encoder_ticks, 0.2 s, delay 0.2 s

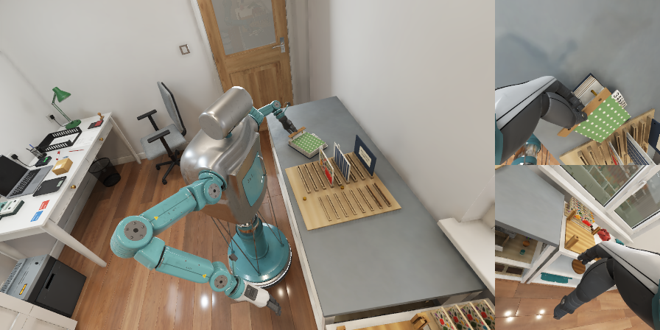R joints 29 120 -63 130 44 -14 60, 323 -467 163, 0 0 -100, 100 0 0, 96, tips 15 -12 123, 21 106 124, 4 106 125. L joints -40 34 65 76 98 -87 80, 167 605 78, 82 -55 -18, 11 -16 98, 0, tips 16 -39 124, 21 -54 125, 4 -54 125. Torso joints 329. Base. Camera 549 -661 1076, -40 61 -68, 91 37 -20
2383,3418,1332,3529,2548,1889,2736,96,15,-12,123,21,106,124,4,106,125,1589,2433,2793,2913,3165,1063,2956,0,16,-39,124,21,-54,125,4,-54,125,329,0,0,2048

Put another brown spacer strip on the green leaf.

2383,3418,1332,3529,2548,1889,2736,96,15,-12,123,21,106,124,4,106,125,1595,2433,2787,2904,3162,1067,2948,0,16,-46,122,21,-50,124,4,-51,124,329,0,0,2048
